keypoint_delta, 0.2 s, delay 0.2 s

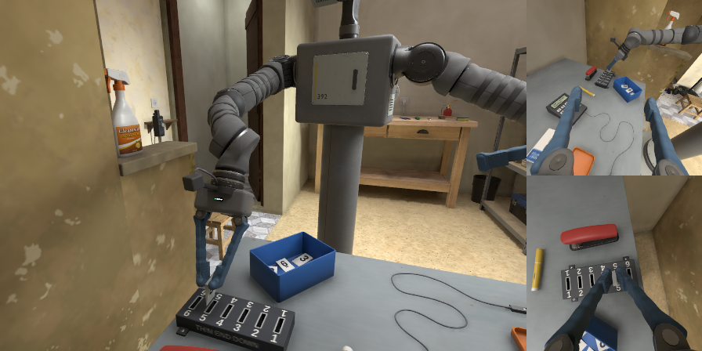R -94 311 415, -16 88 -44, -94 0 33, 6. L 380 116 403, -93 36 9, 9 -1 100, 124. Camera 394, 0 28 96, 100 1 0

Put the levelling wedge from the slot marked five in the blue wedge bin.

R560446538486503509497501505 L500500500
